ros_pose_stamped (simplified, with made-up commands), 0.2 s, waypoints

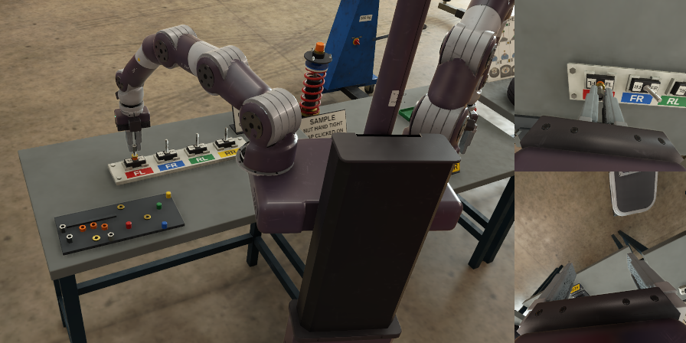R 270 -365 229, 0 0 -100, 0 100 0, 94. L 471 513 87, -1 0 -100, 26 -97 0, 14. Base. Camera -859 378 1013, 78 -15 -60, -12 -99 9
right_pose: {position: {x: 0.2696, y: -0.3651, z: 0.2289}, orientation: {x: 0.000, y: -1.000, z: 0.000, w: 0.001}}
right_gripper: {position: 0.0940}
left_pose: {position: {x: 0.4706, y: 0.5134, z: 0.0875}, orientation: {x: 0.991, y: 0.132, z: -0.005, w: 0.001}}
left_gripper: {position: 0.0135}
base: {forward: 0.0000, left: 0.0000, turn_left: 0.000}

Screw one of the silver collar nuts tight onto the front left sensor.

right_pose: {position: {x: 0.2694, y: -0.3650, z: 0.2289}, orientation: {x: 0.000, y: -1.000, z: 0.000, w: 0.001}}
left_pose: {position: {x: 0.4705, y: 0.5131, z: 0.0773}, orientation: {x: 0.985, y: 0.171, z: -0.005, w: 0.001}}
left_gripper: {position: 0.0083}
base: {forward: 0.0001, left: 0.0003, turn_left: 0.000}
